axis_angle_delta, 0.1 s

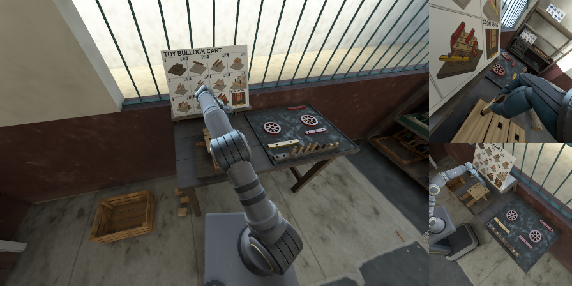R 607 80 954, 20 1 -98, 16 -99 2, 2, tips 13 28 104, 14 47 105, 5 38 53. Base. Camera 17 157 1448, 65 -2 -76, -3 -100 0

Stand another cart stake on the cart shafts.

position: 0.0 -0.1 -0.2; rotation: -0.08 1.00 0.00 0.5; gripper: 0.0; thumb: 0.1 1.2 -0.4; index: 0.2 -1.2 -0.4; middle: 0.0 0.0 0.0
base: 0.0 0.0 0.0
